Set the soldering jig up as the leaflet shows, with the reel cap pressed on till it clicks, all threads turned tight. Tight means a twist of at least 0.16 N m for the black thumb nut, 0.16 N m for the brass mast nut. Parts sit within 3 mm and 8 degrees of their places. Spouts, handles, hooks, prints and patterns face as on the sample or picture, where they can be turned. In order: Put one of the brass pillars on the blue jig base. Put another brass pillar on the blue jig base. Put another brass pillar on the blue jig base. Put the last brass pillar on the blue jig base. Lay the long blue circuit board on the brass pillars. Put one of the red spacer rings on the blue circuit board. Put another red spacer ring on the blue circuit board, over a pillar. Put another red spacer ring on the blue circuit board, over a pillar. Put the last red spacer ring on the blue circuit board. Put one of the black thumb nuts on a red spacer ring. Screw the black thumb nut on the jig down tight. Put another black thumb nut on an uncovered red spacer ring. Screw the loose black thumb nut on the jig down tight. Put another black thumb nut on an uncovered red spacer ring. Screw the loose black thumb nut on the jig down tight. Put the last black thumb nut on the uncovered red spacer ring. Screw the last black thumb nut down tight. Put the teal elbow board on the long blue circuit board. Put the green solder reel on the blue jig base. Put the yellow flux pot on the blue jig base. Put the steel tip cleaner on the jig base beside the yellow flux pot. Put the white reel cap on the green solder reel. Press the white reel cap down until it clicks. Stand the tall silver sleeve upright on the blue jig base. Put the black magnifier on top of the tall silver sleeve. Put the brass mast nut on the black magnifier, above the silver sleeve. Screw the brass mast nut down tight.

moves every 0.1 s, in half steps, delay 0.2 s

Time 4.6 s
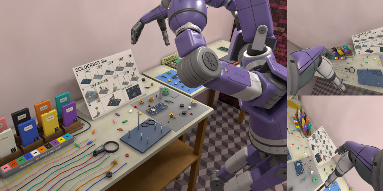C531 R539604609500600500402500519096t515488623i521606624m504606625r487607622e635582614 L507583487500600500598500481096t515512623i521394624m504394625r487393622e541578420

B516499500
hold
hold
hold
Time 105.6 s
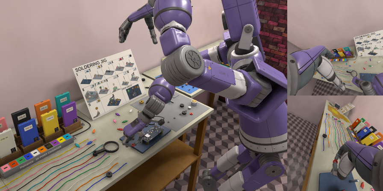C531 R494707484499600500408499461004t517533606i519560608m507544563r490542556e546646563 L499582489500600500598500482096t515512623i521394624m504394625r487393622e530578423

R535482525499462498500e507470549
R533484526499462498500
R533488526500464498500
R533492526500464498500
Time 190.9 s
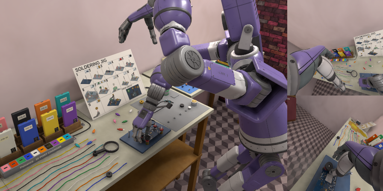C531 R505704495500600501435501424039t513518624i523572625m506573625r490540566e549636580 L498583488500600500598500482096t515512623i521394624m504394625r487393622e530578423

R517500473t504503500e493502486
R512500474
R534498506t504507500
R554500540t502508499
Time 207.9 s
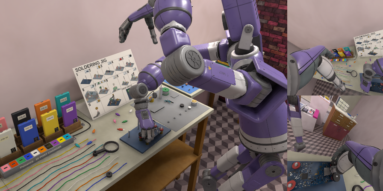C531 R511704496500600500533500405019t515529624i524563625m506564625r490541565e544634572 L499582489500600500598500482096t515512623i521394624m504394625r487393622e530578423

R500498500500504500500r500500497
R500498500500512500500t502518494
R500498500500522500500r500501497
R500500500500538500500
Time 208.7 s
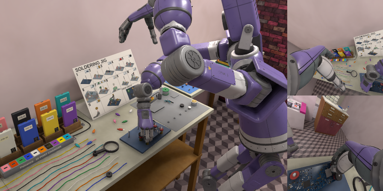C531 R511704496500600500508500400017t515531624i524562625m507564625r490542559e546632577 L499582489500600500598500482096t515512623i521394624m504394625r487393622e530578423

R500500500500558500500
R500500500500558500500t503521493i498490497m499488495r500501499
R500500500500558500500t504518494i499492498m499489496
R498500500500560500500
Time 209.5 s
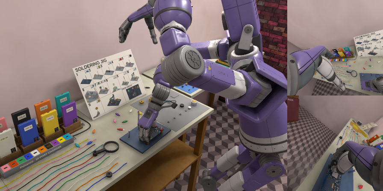C531 R511705496500600501432501426016t512531624i525561625m507564625r490543555e549634583 L499582489500600500598500482096t515512623i521394624m504394625r487393622e530578423

R498498501500556502500m499485494
R496498501500544500500t509525490i497488496
R498498501500528500500
R498498501500522500500
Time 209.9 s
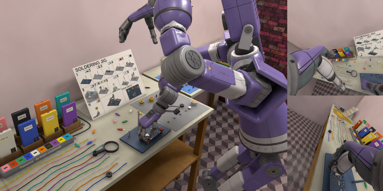C531 R511705496500600500409500459015t511532623i525561625m506563625r490543555e551643579 L499582488500600500598500482096t515512623i521394624m504394625r487393622e530578423

R500500500500498500500t511526490
hold
R500500502
hold
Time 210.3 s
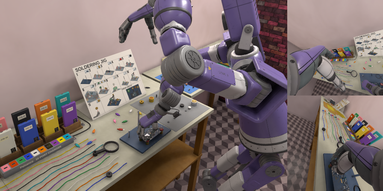C531 R511705496500600500404500471015t511532623i525560625m506563625r490543555e552646577 L499582488500600500598500482096t515512623i521394624m504394625r487393622e530578423

Rt512526490
Rt510521492i497491496m500489495
Rt504508498i499496499m500496498
Rt499500500i500501500m500501500
Rt500499500i500501500m500501500
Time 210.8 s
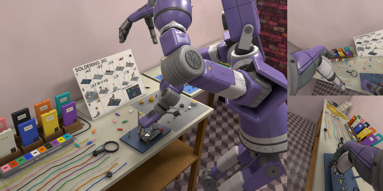C531 R511705496500600500405500467016t512531624i525561625m506563625r490543555e552645578 L499582489500600500598500482096t515512623i521394624m504394625r487393622e530578423

Rt500498500i500502500m500501500
Rt501498500i500502500m500502500
Rt501495500i500505500m500505500r500499501
Rt503492500i500510500m500508500r500498505
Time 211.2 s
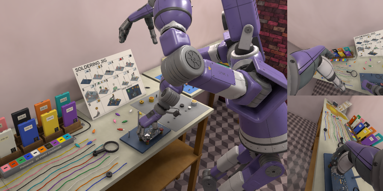C531 R511704496500600500405500468020t511529624i526563625m506565625r490543555e552645578 L498582489500600500598500482096t515512623i521394624m504394625r487393622e530578423

Ri498509500m500506500r500497506
Rt503496500i498505500r500497507
Rr500499506
hold
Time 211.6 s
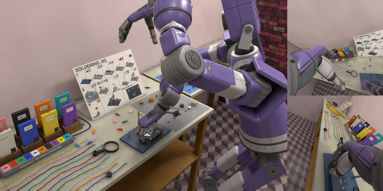C531 R511705496500600500405500468036t513522624i525573625m506572625r490541560e552645578 L499582489500600500598500482096t515512623i521394624m504394625r487393622e530578423

hold
Rr500500501
R500496500
R500482500
R501466504i500499500
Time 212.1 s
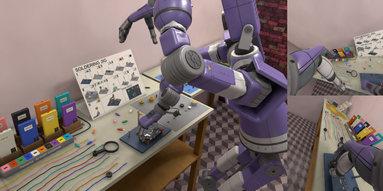C531 R511705496500600500405500468037t515521624i524573625m506572625r490540566e552645578 L499582489500600500598500482096t515512623i521394624m504394625r487393622e530578423

R516460528500498500500t501503500i500498500m500498500
R533464559500496500500t500500501i500499500m501500500e524470563
R546478583500496500500t500503500i500498500m500498500e544470584
R550490592500494498500t500499500i500501500m500501500
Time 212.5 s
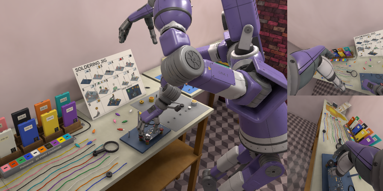C531 R514697502500600500406500466034t515522624i524571625m506571625r490540566e553641585 L498582488500600501598500482096t515512623i521394624m504394625r487393622e530578423

R553498595500494498500
R554502593500494498500i500501500
R555504595500494500500e590468579
R553504595500494500500
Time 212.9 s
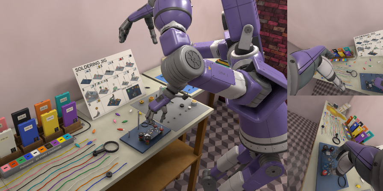C531 R523696519500600500407500463035t515522624i524572625m506572625r490540566e563637598 L498582489500600501598500482096t515512623i521394624m504394625r487393622e530578423

R555506595500494500500
R556508594500494498500
R553510595500494498500
R553510597
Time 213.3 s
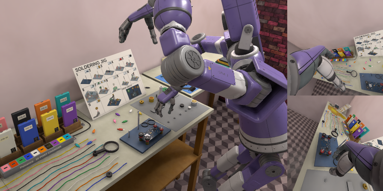C531 R536697540500600499409500459036t515522624i524572625m506572625r490540566e590629617 L499582489500600500598500482096t515512623i521394624m504394625r487393622e530578423

R556512594500496500500
R556512594500494500500
R554512593502494499500
R553514595502494499500
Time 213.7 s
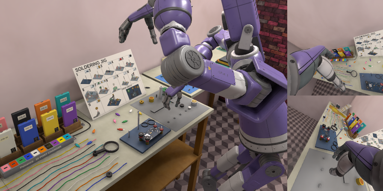C531 R546699557500600499410499456036t515522624i524572625m506572625r490540566e608621622 L499582489500600500598500482096t515512623i521394624m504394625r487393622e530578423

R552516591500494500500
R548518581500494500500
R536518564
R524518545e520492494
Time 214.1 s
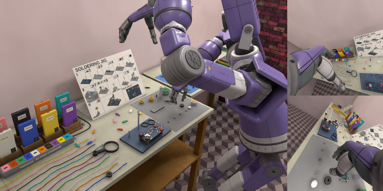C531 R557702576500600500412500452036t515522624i524572625m506572625r490540566e628612621 L499582489500600500598500482096t515512623i521394624m504394625r487393622e530578423

R511512523
hold
hold
R500500498
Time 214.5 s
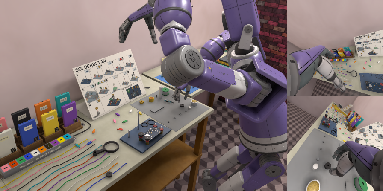C531 R561705584500600500413500451036t515521624i524572625m506572625r490540566e634609620 L499582489500600500598500482096t515512623i521394624m504394625r487393622e530578423

R500502498
R503512497
R506524493500498500500
R506530493
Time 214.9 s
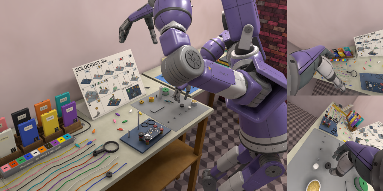C531 R562706584500600500413500451036t515521624i524572625m506572625r490540566e633609620 L499582489500600500598500482096t515512623i521394624m504394625r487393622e530578423

R503530495t500502500i500498500m500498500
R501528496t500507500i500492500m500492500
R500524498t500502500i500497500m500498500
R502516500t500505499i500498499m500498499r500500499
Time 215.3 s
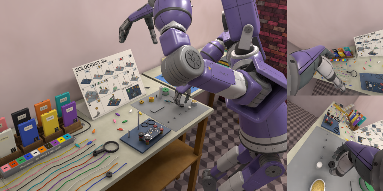C531 R562711583500600500413500450034t515522624i524571625m506571625r490540566e631611621 L498582489500600500598500482096t515512623i521394624m504394625r487393622e530578423

R500506500t500502500i500497500m500497500r500500501
Ri500496500m500495500
Rt500502501r500500501
Rt500503500i500495500m500495500
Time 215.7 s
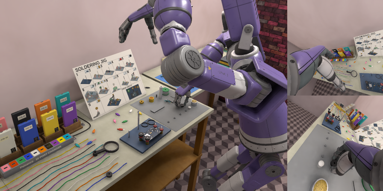C531 R563714583500600500413500450023t515527624i524565625m506565625r490540566e629613621 L499582489500600500598500482096t515512623i521394624m504394625r487393622e530578423

Rt500501500m500495500
Rt500499500i500495500m501500500
Rt500504499i500500499m500499499r500500499
Rt501510498i499499499m500498498r500501498
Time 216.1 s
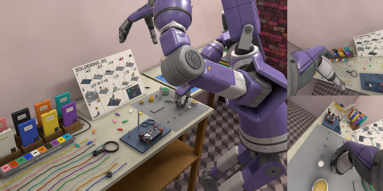C531 R562714583500600500413500450020t515526625i524561626m506562626r490540566e629613621 L499582489500600500598500482096t515512623i521394624m504394625r487393622e530578423

Rt501511497m500496498r500500497
R500498500t501507499m500497499r500500497
R497484495t500507498i500496499m500496498r500500497
R493466488500498500500r500500497
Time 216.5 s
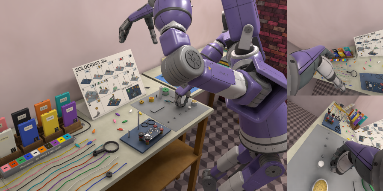C531 R562714583500600500413500450019t515529624i523563625m506563625r490540564e629613621 L498582489500600500598500482096t515512623i521394624m504394625r487393622e530578423

R476462463500494500500r500500497
R456466436500488500500i499497499m500496499r500501497
R439472418500486500500
R434474408500484500500r500501497
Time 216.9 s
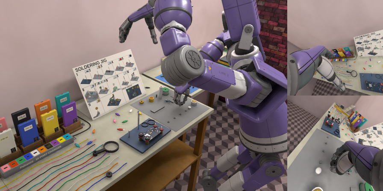C531 R559708578500600500415500448019t515529624i524562625m506563625r490540560e629612621 L499582489500600500598500482096t515512623i521394624m504394625r487393622e530578423

R434476406498484500500
R437478409500484500500
R436480408500484502500r500501499e392530487
R434480406500484502500
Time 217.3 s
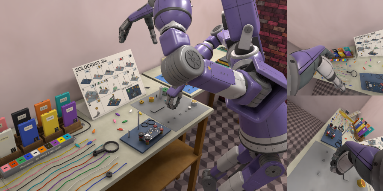C531 R546702559501600500421500439019t515529624i523562625m507563625r490542557e613619622 L498582489500600500598500482096t515512623i521394624m504394625r487393622e530578423

R432480406500484500500
R434482406500484500500
R437484411500486500500
R442488416500486502500e405508449
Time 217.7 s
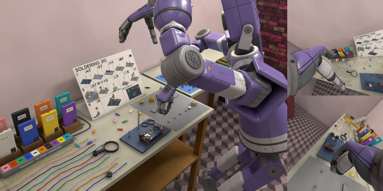C531 R532698540500600500429501430019t515529624i523562625m507563625r490542556e590625618 L498582489500600500598500482096t515512623i521394624m504394625r487393622e530578423

R457500438498490501500
R472510461498494501500
R488512483500496500500t500508498i500496499m500495498
Rt500507498i500497499
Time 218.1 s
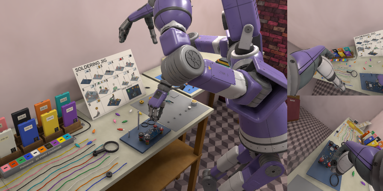C531 R522697525500600500435500424019t515529624i523562625m507563625r490543556e571627608 L498582488500600500598500482096t515512623i521394624m504394625r487393622e530578423

hold
Rt500507499m499496499
hold
hold
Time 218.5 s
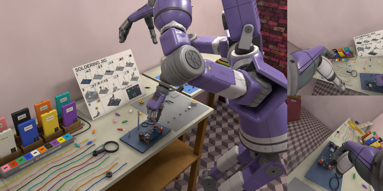C531 R521698524500600500436500423019t515529624i524562625m507563625r490543556e569628606 L499582489500600500598500482096t515512623i521394624m504394625r487393622e530578423

R500502500
R500506500
R500510500
R500512500
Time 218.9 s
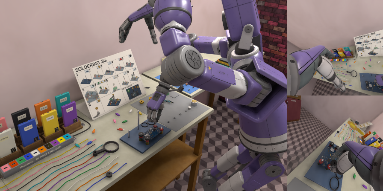C531 R521699524500600500436500423019t515529624i524562625m506563625r490542556e569629606 L499582489500600500598500482096t515512623i521394624m504394625r487393622e530578423

R500512498t501508498i499497499m500495498r500501499
R500510498t501509498i499496499
R500510500
R500512500t501510497m500495498
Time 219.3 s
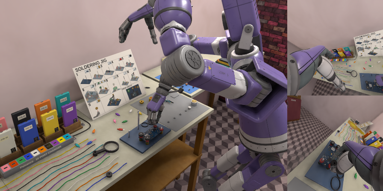C531 R521701523500600500436500423019t515529624i524562625m506563625r490543556e569630606 L498582489500600500598500482096t515512623i521394624m504394625r487393622e530578423

R500512500
R500510500m500494498
R500508500t500510498i499495499
hold
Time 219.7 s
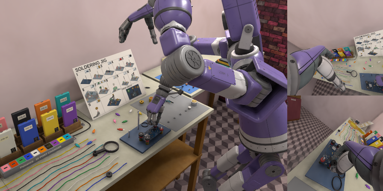C531 R521703523500600500436500423018t515529624i524562625m506563625r490543556e569631605 L498582489500600500598500482096t515512623i521394624m504394625r487393622e530578423

Rt500511497
Rt500512497
hold
Rt500506498i500498499m500497499
Rt500501500i500499500m500499500
Rt500499500i500501500m500501500
R500502500500502500500t500498500i500502500m500502500
Rt500498500i500503500m500503500
Rt500497500i500503500m500503500
